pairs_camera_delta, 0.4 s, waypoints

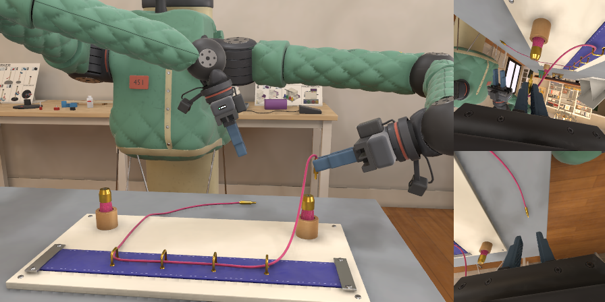R 31 -5 919, 37 91 21, 1 -23 97, 28. L 165 21 716, -83 28 49, -45 21 -87, 7. Camera 334, 0 -97 -23

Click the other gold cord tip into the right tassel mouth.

R: position x=+4 y=+25 z=+7 rotation rx=-0.3 ry=+0.8 rz=-0.4 | L: position x=-10 y=+16 z=+9 rotation rx=+0.5 ry=+0.0 rz=+0.3 grip=-7
